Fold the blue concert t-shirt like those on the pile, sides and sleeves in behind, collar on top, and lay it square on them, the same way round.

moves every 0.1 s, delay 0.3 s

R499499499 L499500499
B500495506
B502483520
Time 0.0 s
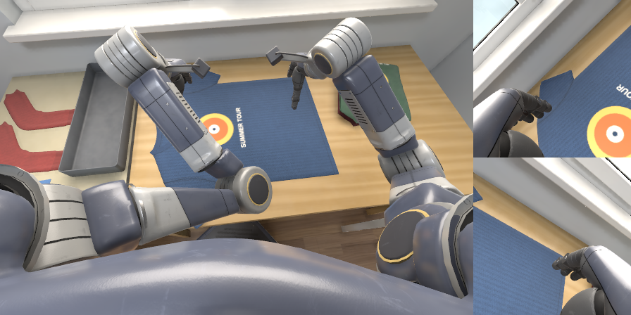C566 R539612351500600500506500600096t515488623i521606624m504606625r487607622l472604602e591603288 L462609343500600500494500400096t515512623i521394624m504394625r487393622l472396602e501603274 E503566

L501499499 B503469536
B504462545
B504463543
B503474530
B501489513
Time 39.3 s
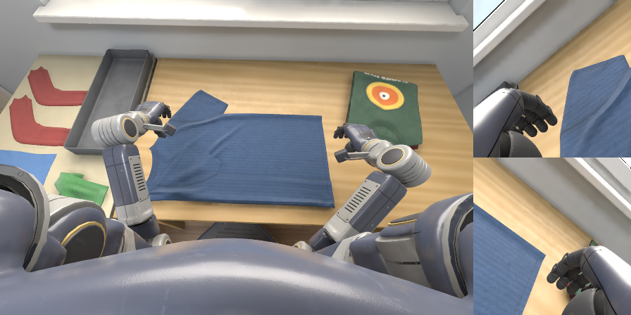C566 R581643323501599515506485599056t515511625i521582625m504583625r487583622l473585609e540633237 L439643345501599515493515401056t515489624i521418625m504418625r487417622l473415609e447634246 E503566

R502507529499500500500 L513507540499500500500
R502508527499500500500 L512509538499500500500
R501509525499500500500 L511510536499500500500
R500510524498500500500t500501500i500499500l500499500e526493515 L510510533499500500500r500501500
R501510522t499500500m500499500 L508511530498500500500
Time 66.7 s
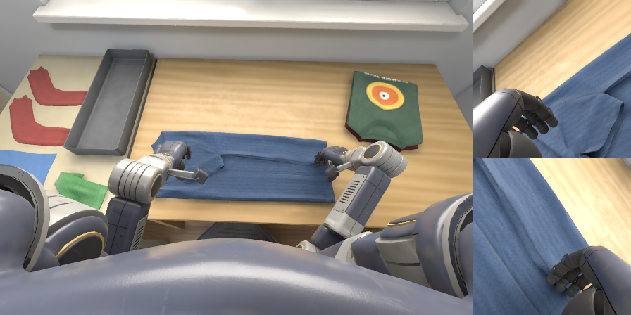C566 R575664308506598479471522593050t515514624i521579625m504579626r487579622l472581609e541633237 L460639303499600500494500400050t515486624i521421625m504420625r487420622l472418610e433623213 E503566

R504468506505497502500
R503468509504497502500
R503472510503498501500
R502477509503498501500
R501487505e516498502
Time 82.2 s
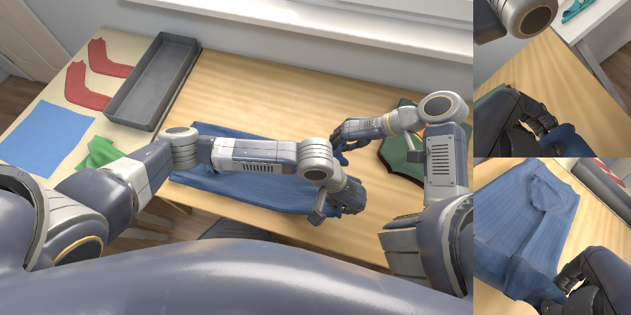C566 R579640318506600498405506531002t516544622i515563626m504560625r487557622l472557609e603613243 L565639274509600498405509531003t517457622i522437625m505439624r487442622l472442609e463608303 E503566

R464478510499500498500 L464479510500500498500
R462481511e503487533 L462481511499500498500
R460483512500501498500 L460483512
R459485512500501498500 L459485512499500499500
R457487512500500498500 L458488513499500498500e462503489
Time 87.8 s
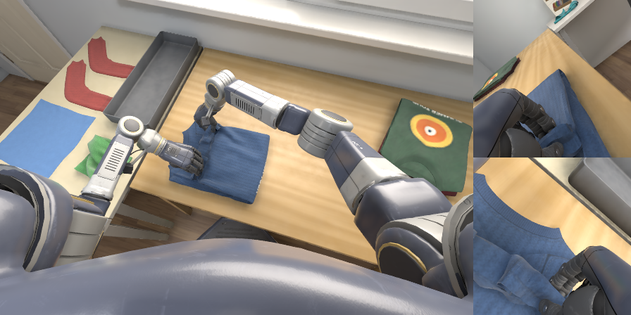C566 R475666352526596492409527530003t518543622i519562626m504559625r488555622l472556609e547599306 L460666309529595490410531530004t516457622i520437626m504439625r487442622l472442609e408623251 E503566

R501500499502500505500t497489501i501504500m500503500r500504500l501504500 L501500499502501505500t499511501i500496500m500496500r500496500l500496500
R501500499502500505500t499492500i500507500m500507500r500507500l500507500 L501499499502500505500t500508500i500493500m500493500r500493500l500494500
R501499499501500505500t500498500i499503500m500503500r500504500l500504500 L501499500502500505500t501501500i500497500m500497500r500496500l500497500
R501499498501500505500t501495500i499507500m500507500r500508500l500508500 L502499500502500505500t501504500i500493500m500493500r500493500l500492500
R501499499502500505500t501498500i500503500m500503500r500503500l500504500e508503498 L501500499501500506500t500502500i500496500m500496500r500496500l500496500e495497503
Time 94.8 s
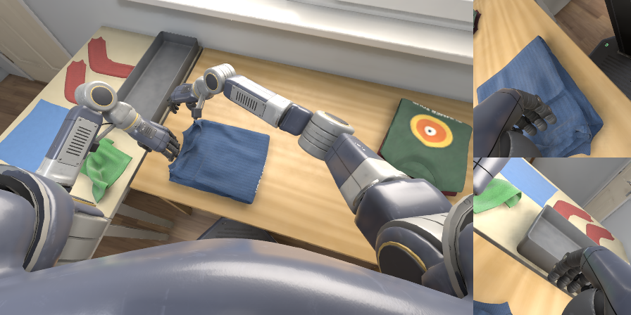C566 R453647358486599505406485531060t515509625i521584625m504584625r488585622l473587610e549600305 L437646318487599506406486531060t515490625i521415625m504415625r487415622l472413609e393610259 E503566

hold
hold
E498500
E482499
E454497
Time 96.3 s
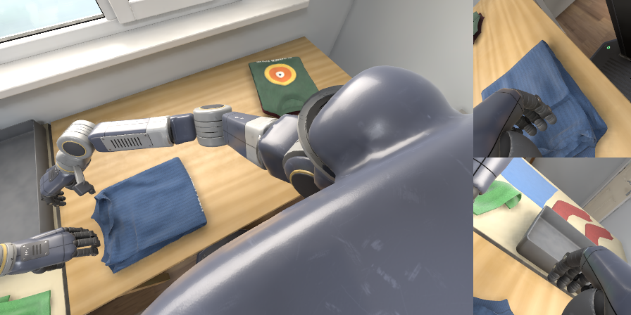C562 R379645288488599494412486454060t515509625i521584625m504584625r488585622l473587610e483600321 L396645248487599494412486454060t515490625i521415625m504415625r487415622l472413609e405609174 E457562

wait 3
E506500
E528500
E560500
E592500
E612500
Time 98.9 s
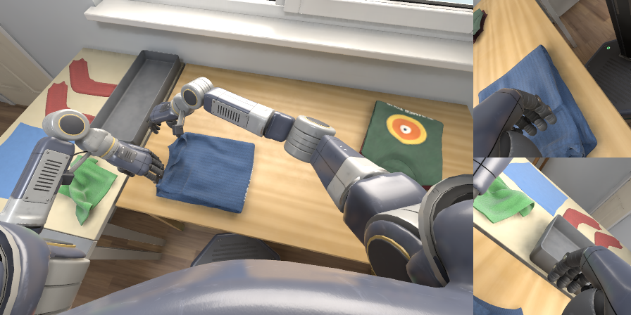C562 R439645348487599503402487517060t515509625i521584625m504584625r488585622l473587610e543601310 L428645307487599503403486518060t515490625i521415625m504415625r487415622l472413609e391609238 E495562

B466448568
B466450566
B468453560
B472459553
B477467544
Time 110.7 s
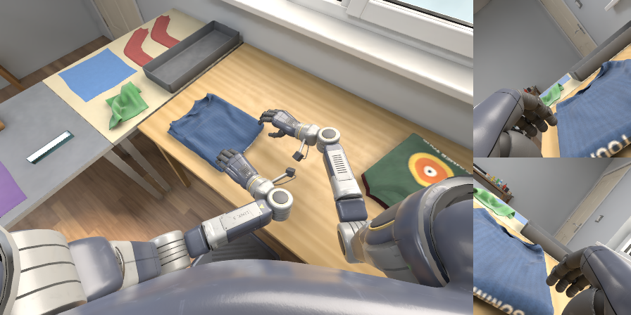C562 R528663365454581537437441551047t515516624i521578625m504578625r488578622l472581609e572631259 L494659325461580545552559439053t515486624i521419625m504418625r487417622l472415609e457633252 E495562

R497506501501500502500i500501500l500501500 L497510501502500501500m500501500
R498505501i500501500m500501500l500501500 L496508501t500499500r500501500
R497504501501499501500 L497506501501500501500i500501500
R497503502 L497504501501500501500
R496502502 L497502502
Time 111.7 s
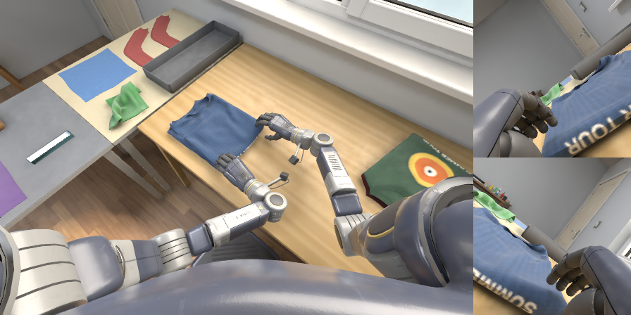C562 R524669368450577539440436548051t515514624i521580625m504580625r488580622l473583609e571630263 L491669328458576549551564443052t515486624i521420625m504419625r487419622l472417610e457633253 E495562

R492499505 L493500506
R492499505t500499500 L493500506
R492499505 L493500506
R493500505 L494500505t500502500
R494500504 L494500504
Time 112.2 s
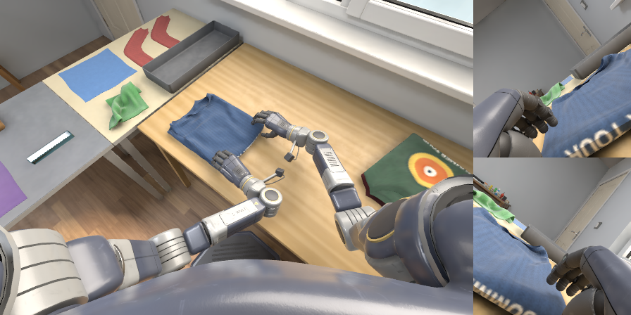C562 R521669370450577540440436547051t515514624i521580625m504580625r488580622l473583609e572629266 L488669331457577548551564443051t515486624i521420625m504419625r487419622l472417610e456633253 E495562

R494500502 L495500504
R496500501t501499500
hold
hold
Rt501500500r500497500l500496500 Lt500501500r500503500l500503500
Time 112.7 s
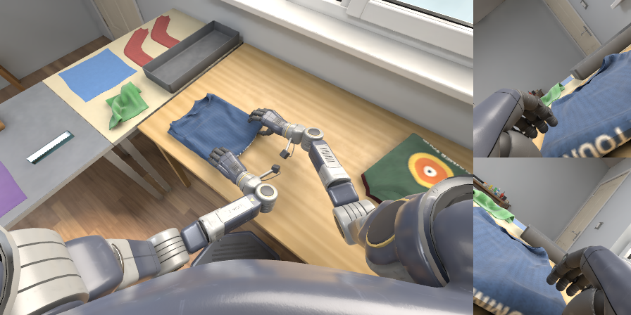C562 R518669373450577540440436547051t515514624i521580625m504580625r488580622l473583609e571628270 L485669334457577548551564443052t515487624i521420625m504419625r487419622l472417610e455633253 E495562

Rt500505500i500497500m500498500r500494500l500494500 Lt500495500i500503500m500502500r500506500l500506500
Rt501510500i500495500m500497500 L499501499t501488499i500506500m500503499
Rt501514498i500493499m500496499l500497500 Lt501482497i500509499m500505499l500504500
R500499499t500499500i500499500m500498500r500502500l500501500 Lt501488498m500505499r500503500l500503500
Rm500499500l500502500 L499500499t499506501i500498500m500502500r500498500l500498500
R500500499t499495501i500500501m500498501r500500499l500500501 Lt499509502i500498501m500502501r500500499l500499500
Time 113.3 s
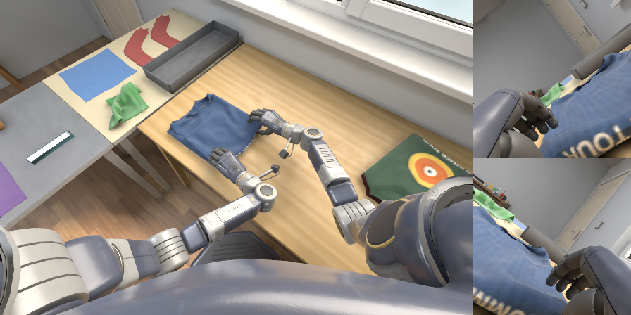C562 R518669373450577540440436547042t516520624i521576625m504578625r488575622l473577609e571628270 L485669334457577548551564443042t516479624i521424625m504421625r487424622l472422610e455633253 E495562

Rt500504500i500498500m500499500r500495500l500495500 L499501499r500499500
R499501499t500503500i500497500m500497500r500496500l500497500 Lt500500501i500502500m500503500r500503500l500503500
R500501499500500500500t500505500i500497500r500494500l500495500 L500500499t500495500m500501500r500506500l500506500
Rt500511498i500494499m500496499l500496500 L500500499t500497500i500503500m500503500r500503500l500502500
R499500499t500501500i500499500m500499500l500497500 L499501499t500494499i500503500m500502500r500505500l500505500
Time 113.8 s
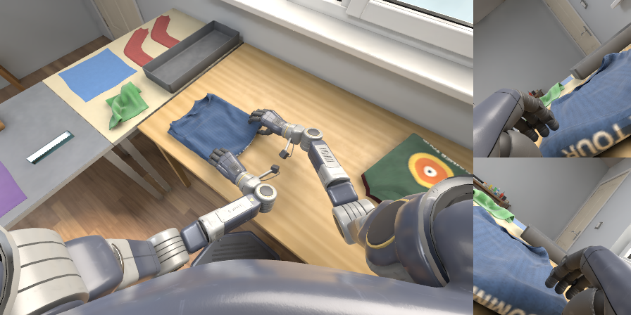C562 R518670373450577540440436547039t515521624i521574625m504575625r488574622l472575609e571628270 L485670334457576548551564443039t515480624i521426625m504426625r487425621l472422610e455633253 E495562

R499500499t500511498i500494499m500496499r500497500l500497500 Lt501488497i500507499m500504499r500504500l500504500
Rt501517495i500490498m500494499r500497500l500497500 L499500499t500499500i500501500m500501500r500503500
Rt502520493i500488497m500493498 Lt500496500i500502500m500502500r500503500l500503500
R500500499t501513496m500494499r500497500l500496500 L499500498t500492498i500505499m500504499l500503500
Rt500504499i500495499r500496500l500496500 Lt501482495i500510498m500506499r500503500
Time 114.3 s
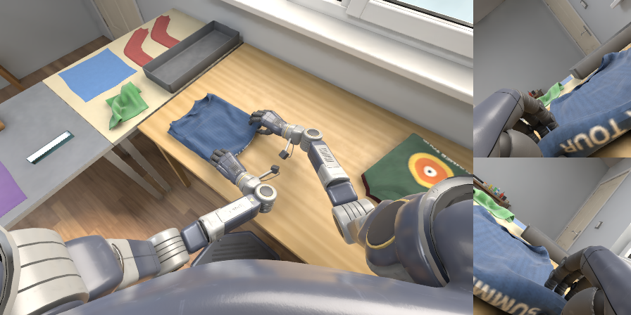C562 R518670373449577540440436547024t516530623i521568625m504571625r488568622l472570609e571628270 L485670334457576548551564443024t516470623i521432625m504430625r487432621l472430610e455633253 E495562

R500500499t500502500 L500501499t502480493i499511497m500507498r500503500l501503500
Rt500505499i499494499m500497500r500497500l500497500 L500501499t502483494i499510498m500506499r500503500l501503500
R500500498t500507498m500497500r500497500 L501500498m500505499r500503500l500503500
R501500498t501510496i499492498m500496499l500498500 L501500497t501486495i500511497m501506499r500503500l500503500
R501500498t501514495i500489497m500495499r500497500l500498500 Lt501486494i500512496r500503500l500503500
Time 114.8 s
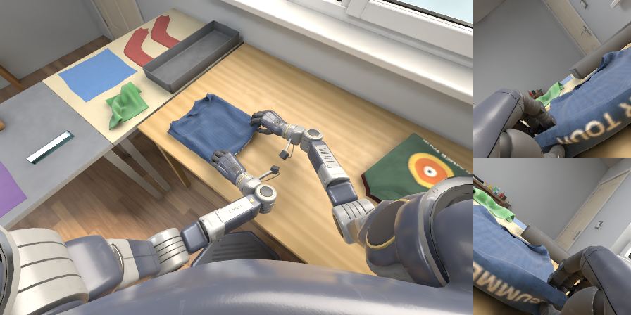C562 R518671373449577540440436547008t516540621i521562624m504565624r488564622l472565609e571628270 L485671334457576548551564443008t517459620i521437624m504435624r487436621l472434610e455633253 E495562

R501500498t502518492i500487496m500494498 L500501498t501484493i500513496m500507498r500503500l500503500
R501501498t503523489i500484494m501492497r500497500 L501501498i500514496m500507498
R501500498t503524488i499482494m501491497l500498500 L501500498t501480490i500516495m500508498r500502500l500502500
R501500498t503525487i499481493r500497499 L501500498t502476488i499518494m501509497r500502500
R500500497i499480493m500491497r500497499l501498500 L501500498r500502500l500502500
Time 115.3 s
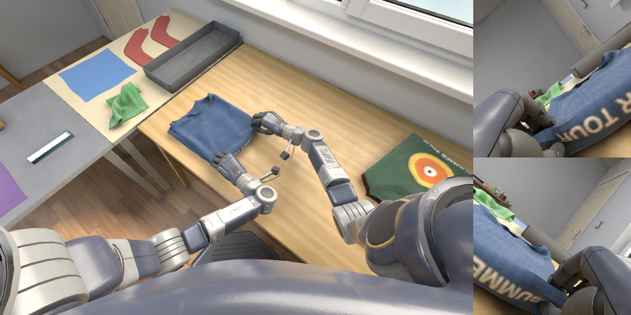C562 R519671373449577540440436547005t517542621i521562624m504563624r488561622l472562609e571629269 L486671333457576548551565443005t518458621i521438625m504438624r487440622l472438610e456633253 E495562

R500500498m500491497r500496499l501498500 Lt501478489r500502500
Rt502522489i500481493 Lt501479490i500517494m500508497r500502500l500502500
Rt502525487i499480492m500490496l500498500 Lt501477489i500518494m500509497
Rt502526486i499479492r500497499 L499499499t502475487i500520493m500510496
R499499499t502527486m501490496 Lt502473486i500521492r500502500l500501500
R499498499t503528485i499478491r500497500 L499499499t502471484i500522491m500511495
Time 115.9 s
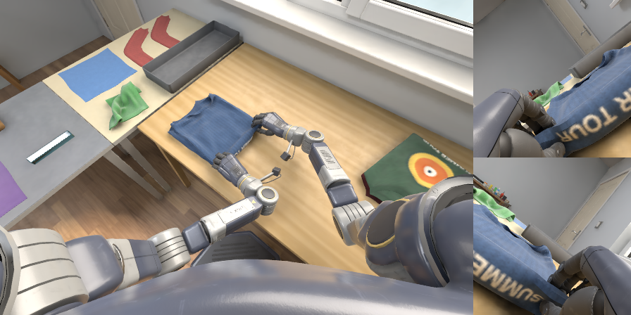C562 R519672372449577540440436547004t517542621i522562625m504561625r487559622l473559609e571629269 L486672333457576548551565443004t518458622i520438625m504439625r487443622l472442610e456633253 E495562

Rm501489496l500499500 L499498499
Ri499477491r501496499 Li498523491l500501500
R500499499
Rt503529484 Lr500502499
Rm500489495r500497499l500499500 Lt502470483m501512495
Ri498477490 Ll500501500
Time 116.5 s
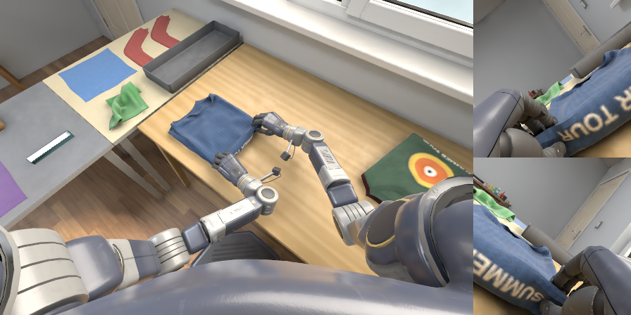C562 R519671372449577540440436547003t517543621i519562625m504560625r487557623l472557609e571629269 L486671333457576548551564443003t519457622i523438626m503440625r487444622l472443610e456633253 E495562

Ri498476490
hold
hold
hold
hold
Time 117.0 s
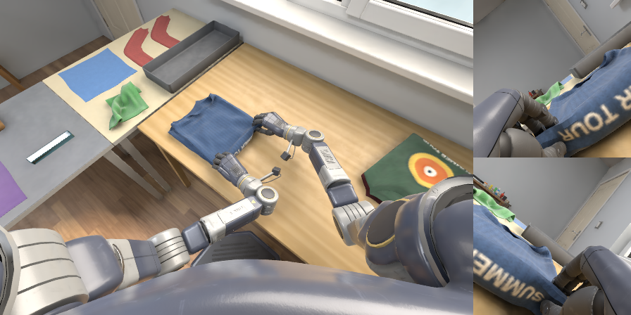C562 R519671372449577540440436547003t516543622i516562625m503559625r487556622l472556609e571629269 L486671333457576548551564443003t519458622i523438626m503440625r487445622l472444610e456633253 E495562

R499493500 L498494500
R498487501 L497488501
R497484502 L496485502
R496483502r500498500 L496484502
R496481502 L496482502
R496479502e507497502 L496481502
R495478502500501500500e508497503 L496480502
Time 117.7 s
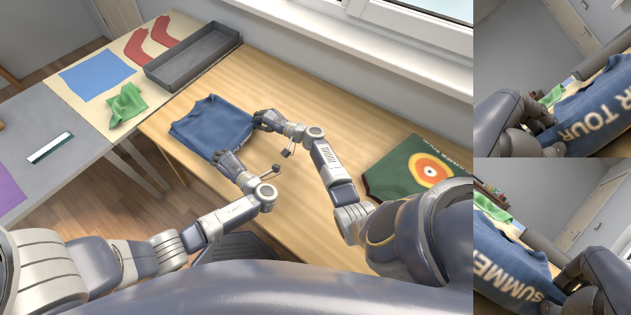C562 R518665373449577540440436547003t516543622i516562625m503559625r487555622l472556609e572628269 L485665334457577548551564443003t519458622i523438626m504440625r487445622l472444610e454633252 E495562

R496477502 L496479502500501500500
R496476502 L495478502
R496475502 L495477502
R497474501 L496476502
R498474501500501500500 L496475502501501500500
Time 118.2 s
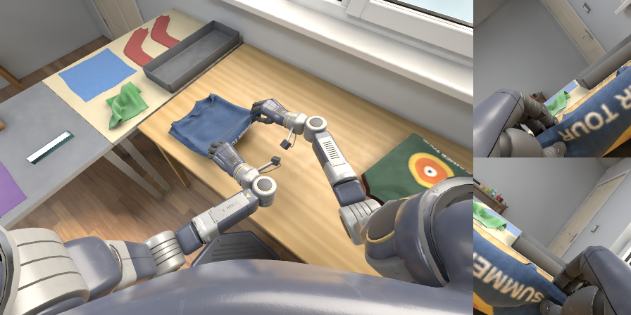C562 R516655375450577540440436548003t516543622i516562625m503559625r487555622l472556609e575627269 L483655335458577548551564442003t519458622i523438626m504440625r487445622l472444610e453634251 E495562

R499473500e510494504 L496474502
R499471499501501500500t504530484e512493504 L495474502
R500470499500502501500 L495473503500501500500
R500470499500502501500l500499500 L496472503
R500470499500502500500m502489495r500498499 L496472503500502501500
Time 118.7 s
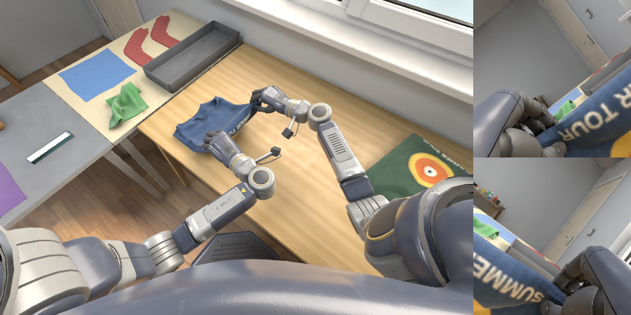C562 R515641376450577540440436548002t516543622i516562625m503559625r487555622l472556609e579625271 L481642337458576549550564442003t519458622i523438626m504440625r487445621l472444610e452634251 E495562

R499469499500503500500 L495472502501502501500
R499469499500503500500 L495471502501503500500
R500469498500503500500e512490507 L496471503500503500500
R500469498501504500500e512489508 L496471503500503500500
R500470498501504500500 L496472502500503500500
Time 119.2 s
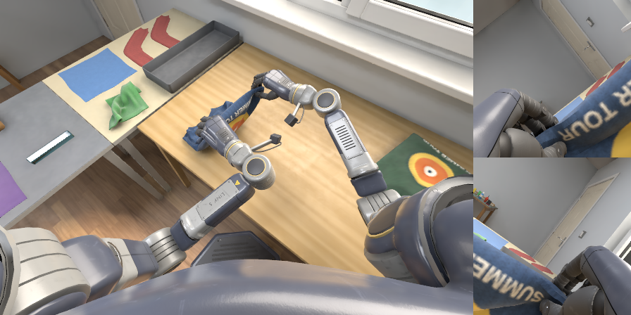C562 R516624376452577542443436551002t517543622i516562626m504559625r487554622l472555609e584621273 L479627339459576551548565441003t519458622i523438626m504440625r487445621l472444610e453633253 E495562

R500472498500504500500 L497472501500504500500
R500473498500505500500 L497473501501504500500r500501500
R501474497500505500500 L498474500501504500500
R502474495500505501500 L499474500500504500500i497524490
R503475493500506500500 L499474500500505500500
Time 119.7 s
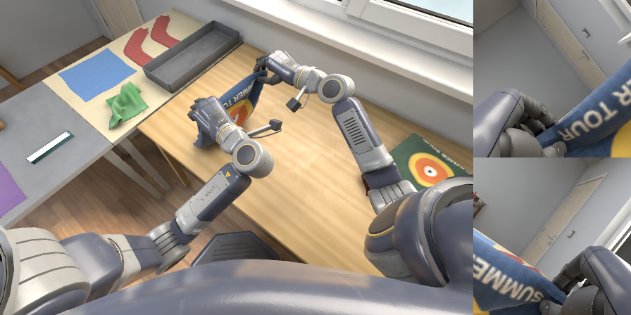C562 R516608376455577546446436555002t517543622i516562626m504559625r487554622l472555609e590616277 L478611341463576553544565437003t519458622i523438626m504440625r487445621l472444610e455632256 E495562

R504476492500507500500 L499475500500506500500t500469483m501512495
R504478490500507500500 L499477500500507500500i488520492r500502500l500501500
R505479489500507500500 L499477500501508500500t501468482
R506480488500507500500e502498501 L499478500501508500500m501513494
R507480488500508500500e502497502 L499479500500508500500i494523490
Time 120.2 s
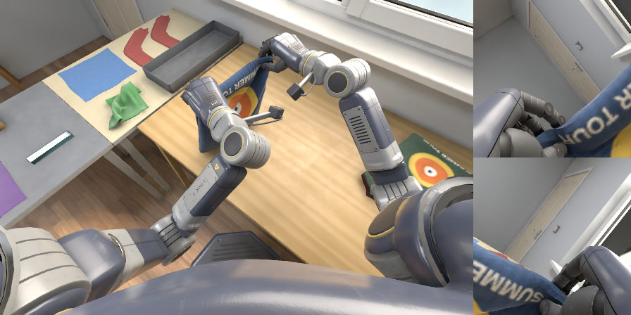C562 R518595373461577551453436561002t517543622i516562626m504559625r487554622l472555609e591614279 L478598342468576556537564433003t519459623i532442625m503440626r487446622l472444610e458631261 E495562

R507481488500508500500 L499480500500508500500
R507483487500508500500 L499481501500508500500i499524490
R507484487500507500500 L499482501500508500500
R506485488500507500500 L499483500501508500500i502525490
R506486489500507500500 L500485500500508500500
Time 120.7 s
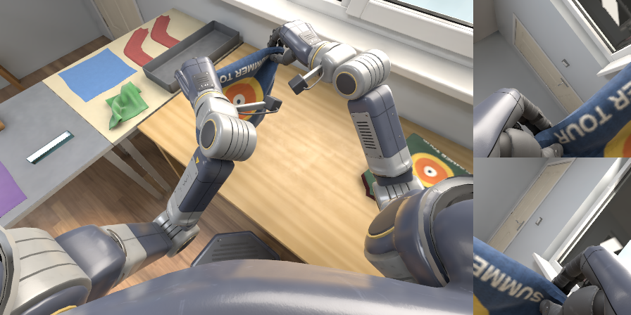C562 R523585367468576556463436567002t517543622i516562626m504559625r487554622l472555609e591614280 L478586343477576561526565429003t515457622i515438626m503441625r487448622l472445610e460629265 E495562

R505488489500507499500 L500486500500507499500t501468482i493523490
R505489489500506499500 L499487500500506499500i489520491m501513494l501501500
R505491491500505500500 L499489499500506500500m501514494e505496505
R503494494t504530483 L499493499
R500497497501501500500 Li494523490
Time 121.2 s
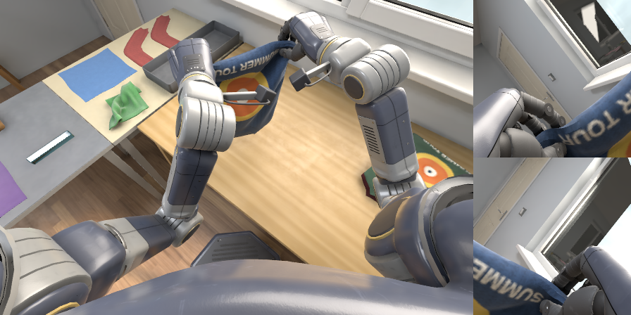C562 R527578362476577560472436571002t516543622i516562626m504559625r487554622l472555609e591613282 L479578344487576563516564425002t519458622i532442626m504440626r487448622l472445610e463626270 E495562

hold
hold
Lr500501500
hold
hold
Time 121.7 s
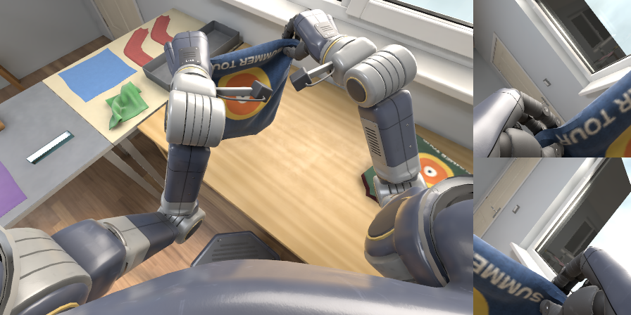C562 R528576360478576561474435572002t516543622i516562626m504559625r487554622l472555609e591612282 L479576344489577563513564425002t516457622i526440626m503440626r487448622l473446610e464625272 E495562

R498499498 L499500497
hold
L499499498
hold
hold
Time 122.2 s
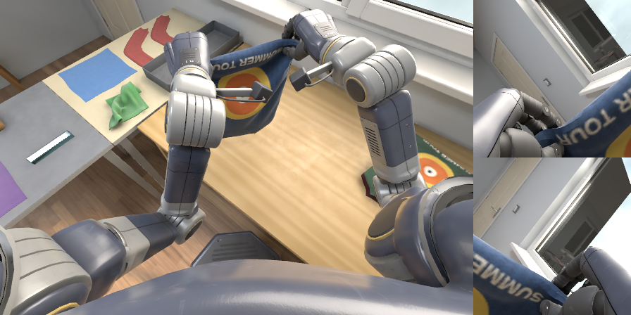C562 R528576360478576561474435572002t516543622i516562626m504559625r487554622l472555609e591612283 L479576344489576563513564425002t516457622i526440626m503440626r487449622l473446610e464625272 E495562

R500499499
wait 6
B500500499
B502500494
B504499485
B506498476
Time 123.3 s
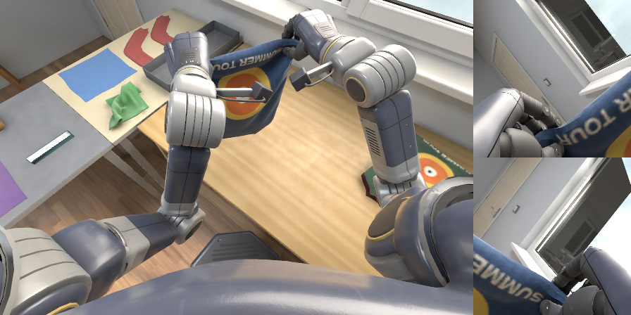C562 R528576360478576561474435572002t516543622i516562626m504559625r487554622l472555609e591612283 L479576344489576563513564425002t516457622i526440626m503440626r487449622l473446610e464625272 E495562

B508497467
B510496459
B512495452
B513495446
B515495439
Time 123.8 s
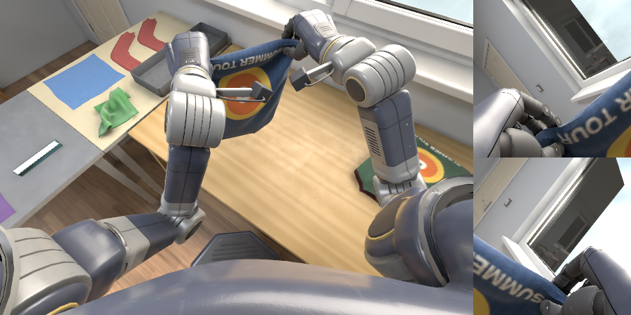C562 R528576360478576561474435572002t516543622i516562626m504559625r487554622l472555609e591612283 L479576344489576563513564425002t516457622i526440626m503440626r487449622l473446610e464625272 E495562

B516494433
B517493429
B518493425
B519493422
B520492420
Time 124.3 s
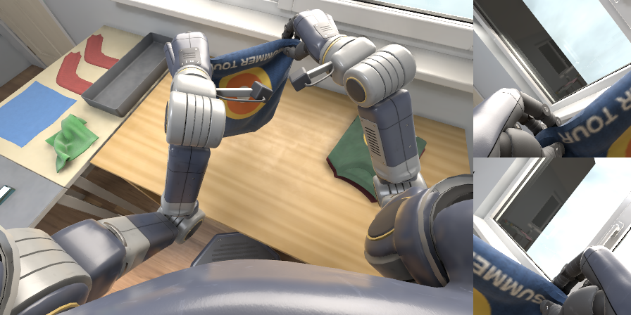C562 R528576360478576561474435572003t516543622i516562626m504559625r487554622l472555609e591612283 L479576344489577563513564425002t517457622i526440626m503440626r487449622l473446610e464625272 E495562

B520492419
B520492419
B519493420
B518493422
R499499498 B518493425
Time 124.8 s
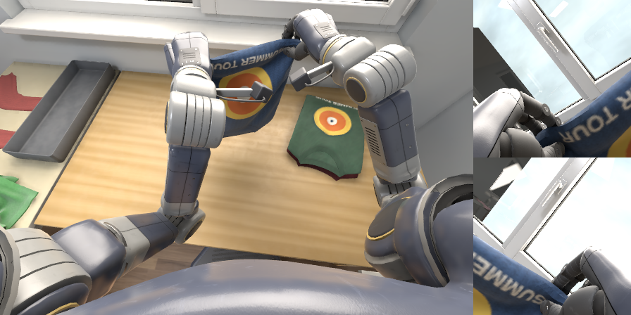C562 R528576360478576561474435572003t516543622i516562626m504559625r487554622l472555609e591612282 L479576344489577563513564425002t517457622i526440626m503441626r487449622l473446610e464625272 E495562

B518493429
B516494434
B514494440
B513495446
B512496452
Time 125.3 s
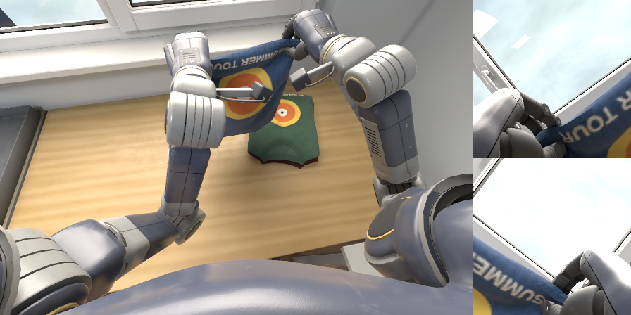C562 R528576360478576561474435572003t516543622i516562626m504559625r487554622l472555609e591612283 L479576344489576563513564425002t518457622i526440626m503441626r487449622l473446610e464625272 E495562

B510497459
B508497468
B506498477
B504499485
hold
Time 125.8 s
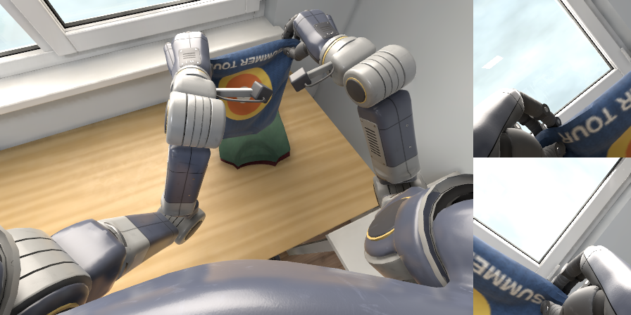C562 R528576360478576561474435572003t515543622i516562626m504559625r487554622l472555609e590612282 L479576344489577563513564425002t518457622i526439626m503441626r487449622l473446610e464625272 E495562

hold
hold
hold
hold
hold
